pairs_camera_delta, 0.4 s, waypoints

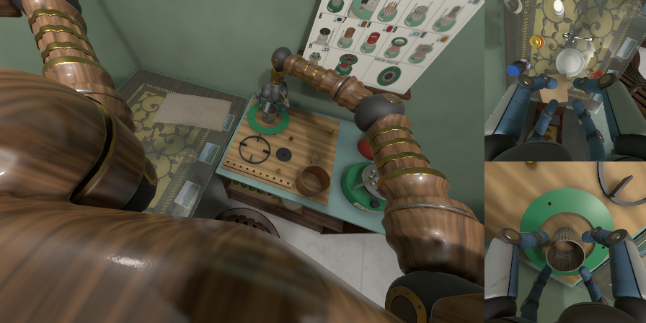R 161 -300 913, 0 42 91, -89 -42 20, 96, tips 0 -58 179, 57 0 179, 0 57 179, -58 0 179. L -694 -7 384, 0 42 91, 76 -59 27, 50, tips 0 35 179, 35 0 178, 0 -35 178, -34 0 178. Base. Camera 1557, 0 -42 -91

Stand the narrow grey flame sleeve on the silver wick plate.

R: position x=+0 y=+0 z=+0 grip=-17 thumb thumb_x=+0 thumb_y=+11 thumb_z=+0 index index_x=-10 index_y=+0 index_z=+0 middle middle_x=+0 middle_y=-8 middle_z=+0 ring ring_x=+8 ring_y=+0 ring_z=+0 | L: grip=+1 index index_x=+0 index_y=+0 index_z=+0 middle middle_x=+0 middle_y=+0 middle_z=+0 ring ring_x=+0 ring_y=+0 ring_z=+0 | base forward=+0 left=+0 turn_left=+0.0
